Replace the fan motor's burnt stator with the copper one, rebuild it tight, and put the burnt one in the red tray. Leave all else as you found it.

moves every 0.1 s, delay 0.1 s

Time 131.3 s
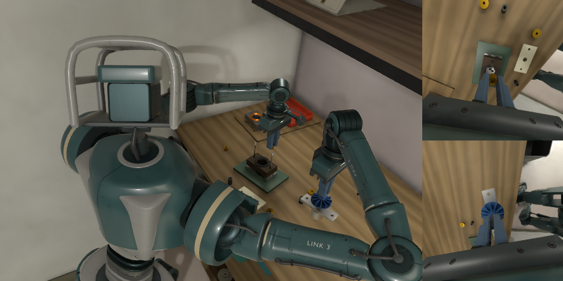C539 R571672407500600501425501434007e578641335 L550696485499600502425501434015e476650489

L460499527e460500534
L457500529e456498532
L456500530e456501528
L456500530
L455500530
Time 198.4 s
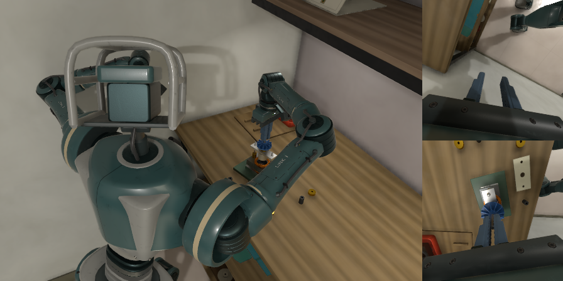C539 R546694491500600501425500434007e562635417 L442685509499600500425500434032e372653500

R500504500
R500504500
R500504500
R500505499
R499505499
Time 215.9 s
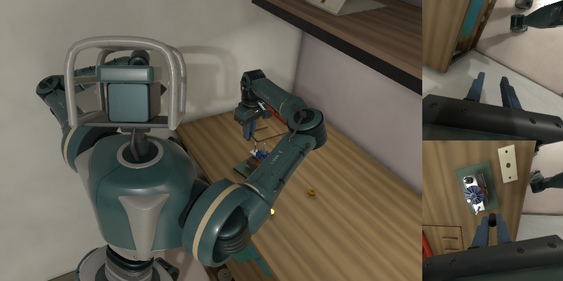C539 R533692494499600501425500434015e556633422 L442685509499600500425500434032e371653500

R512514511
R505515504
R501510501
hold
hold
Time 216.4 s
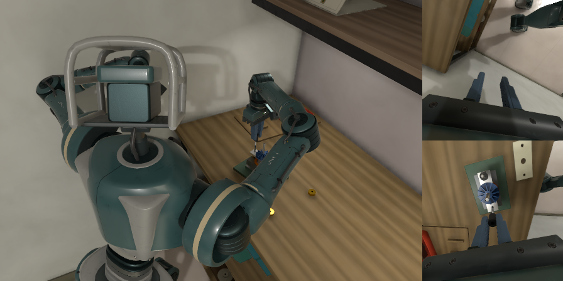C539 R539698499500600501425500434015e555638425 L442685509499600500425500434032e372653500

hold
R500501500
R500503500
R500506500
R500506500
R500506500
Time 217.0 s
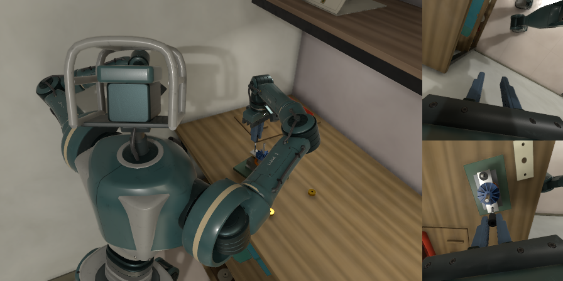C539 R539700499500600501425500434015e555639425 L442685509499600500425500434032e372653500

R500506500
R500506500
R500506500
R500506500
R500506500
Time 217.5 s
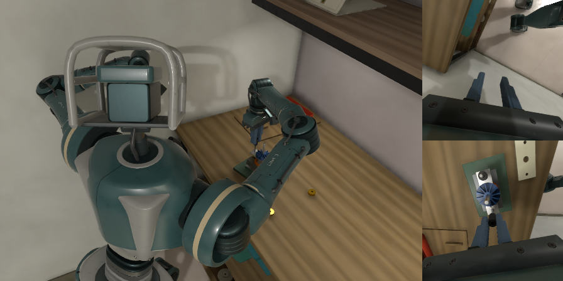C539 R539703499500600501425500434015e555640425 L442685509499600500425500434032e372653500

R500504500
R500502500
hold
hold
R500506500
R500512500
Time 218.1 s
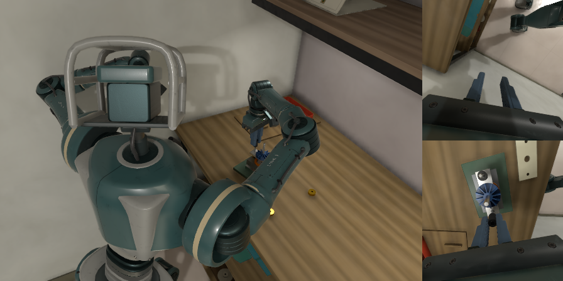C539 R539705499500600501425500434015e555641425 L442685509499600500425500434032e372653500

R500513500
R499511500
R500509500
R500508500
hold
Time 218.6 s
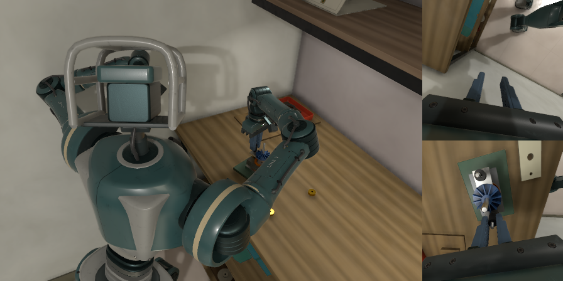C539 R539711499500600501425500434015e555644426 L442685509499600500425500434032e372653500

R500502500500500500517
hold
hold
hold
hold
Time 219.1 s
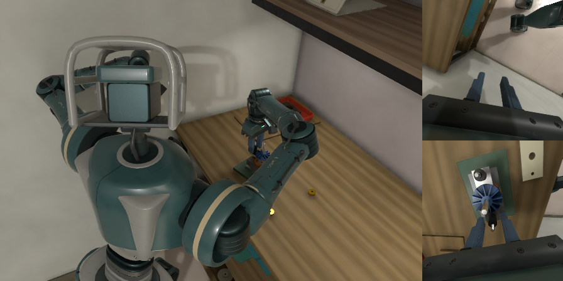C539 R539712499500600501425500434032e555645426 L442685509499600500425500434032e372653500

hold
R500490500
R500479500
R500468500
R499462498
R498468491
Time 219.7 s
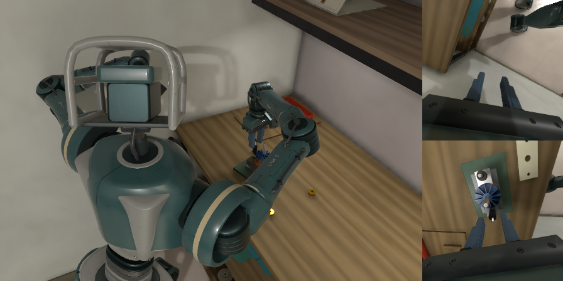C539 R539704499500600501425500434032e555641425 L442685509499600500425500434032e372653500

R497479481500500500537
R496490467e520483475
R493497455
R491501448
R491503447
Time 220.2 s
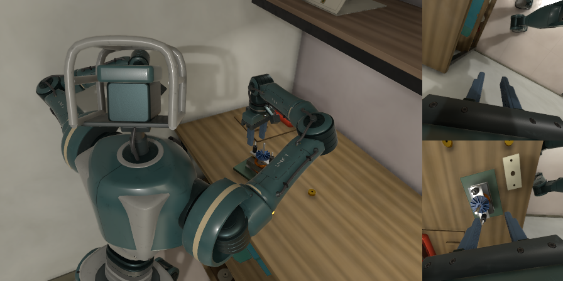C539 R537694485500600502425501434052e563632414 L442685509499600500425500434032e372653500

R492511452
R493522459
R495536472
R498546484e506517499
R499550493e503520506
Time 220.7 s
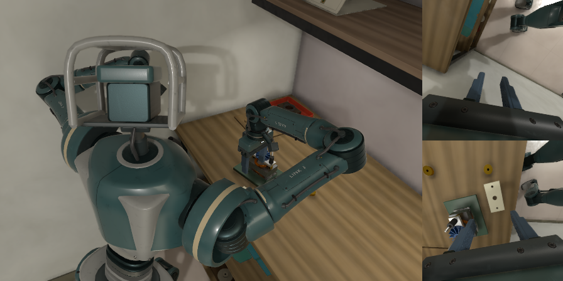C539 R533703462500600502425501434069e573632400 L442685508499600500425500434032e371653500

R499548498e500522511
R500538500
R501525500
R500512500
hold
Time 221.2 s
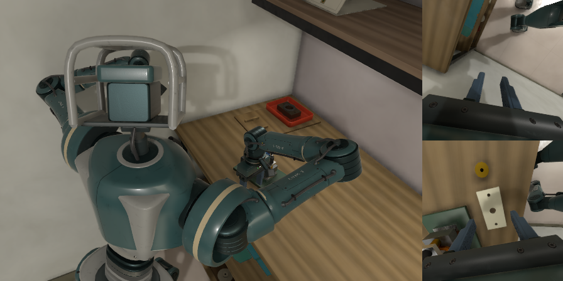C539 R533725461500600501425500434069e574642403 L442685509499600500425500434032e371653500

hold
hold
R500505501
R500511501
R500518500
R500521500
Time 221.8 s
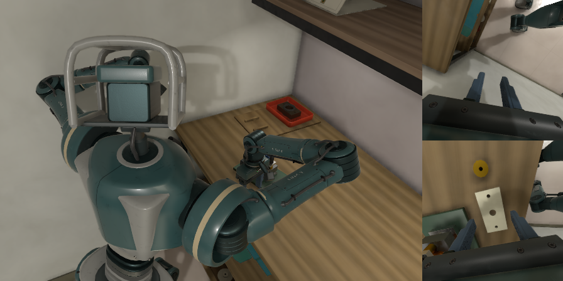C539 R533728461500600501425501434069e574644404 L442685509499600500425500434032e371653500

R500518500
R500512500
R500506500
hold
hold
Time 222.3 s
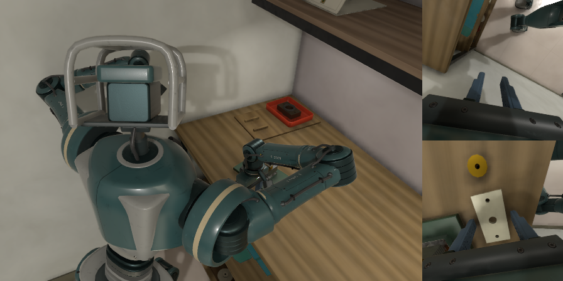C539 R533736461500600501425501434069e574649406 L442685509499600500425500434032e371653500

R500500500500499500479
hold
R500500500500500500500
hold
hold
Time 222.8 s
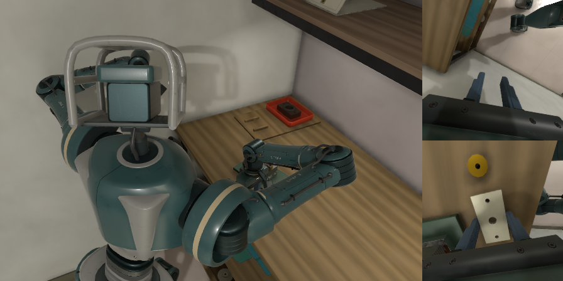C539 R533736461500600501425501434052e574649406 L442685509499600500425500434032e371653500

hold
R500500500500500500494
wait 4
R500491500
R500480500
R500468500
R500460500
R500456500e499474492
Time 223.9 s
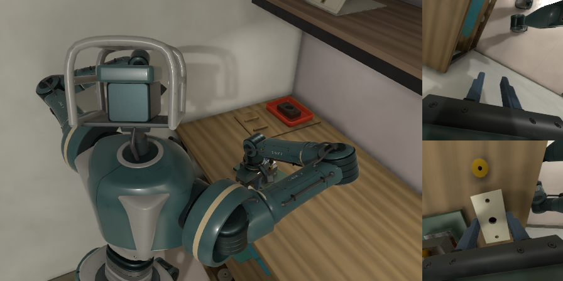C539 R533728461500600501425501434052e574644404 L442685509499600500425500434032e371653500

R500455500
R500455500
R500456501
R503458507
R506463515
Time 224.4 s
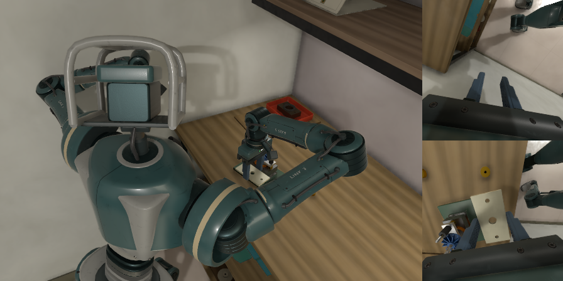C539 R533704461500600501425501434052e574632399 L442685509499600500425500434032e371653500

R511474527
R516485538
R520493546
R520499547
R517503541
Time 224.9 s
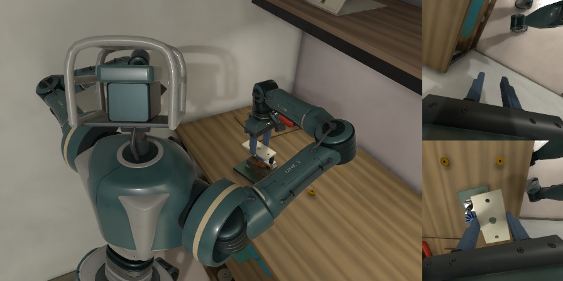C539 R540691477499600500425500434052e568630407 L442685509499600500425500434032e371653500

R514507532
R509513520
R505516509e496507507
R502511502e499502502
R500503500
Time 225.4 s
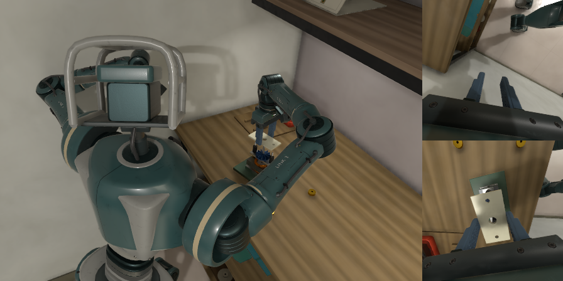C539 R546695491500600501425500434052e562636418 L442685509499600500425500434032e371653500

hold
hold
hold
R500502500
R500505500
R500506500
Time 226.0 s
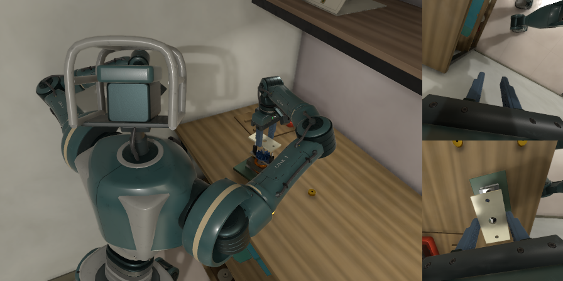C539 R546697491500600501425501434052e562636418 L442685509499600500425500434032e371653500

R500506500
R500506500
R500506500
R500506500
R500506500
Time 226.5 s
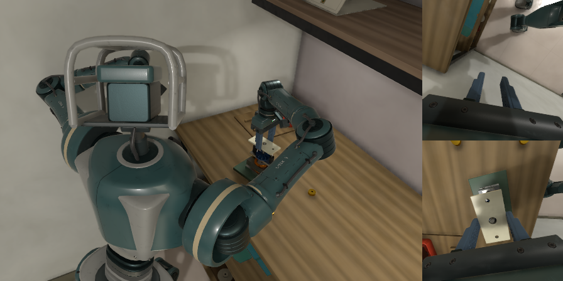C539 R546701491500600501425501434052e562637418 L442685509499600500425500434032e372653500

R500505500
R500505500
R500505500
R500505500
R500506500
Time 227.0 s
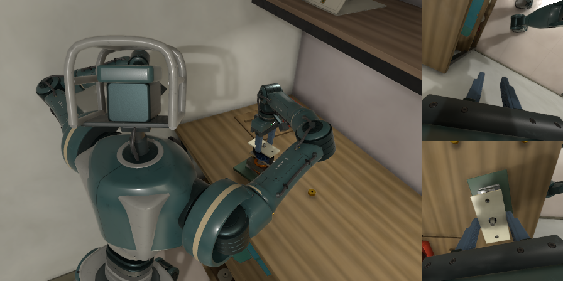C539 R546704491500600501425501434052e562639418 L442685509499600500425500434032e371653500

R500506500
R500506500
R500505500
R500505500
hold
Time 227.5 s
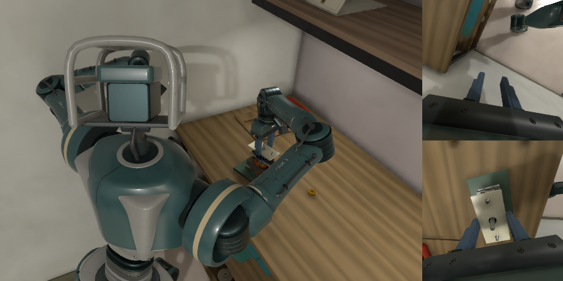C539 R546707491500600501425501434052e563640418 L442685509499600500425500434032e371653500

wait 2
R500500500
R500501500
hold
R500501500500500500517
hold
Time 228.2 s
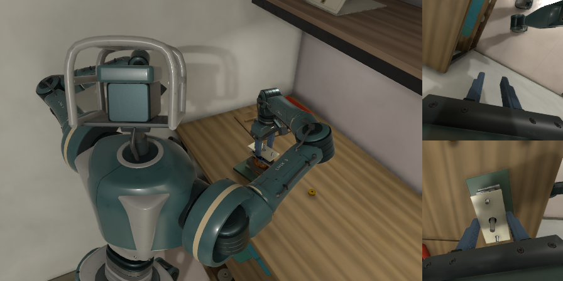C539 R546708492500600501425501434052e563641419 L442685509499600500425500434032e371653500

hold
hold
hold
hold
R500491500
R500482500
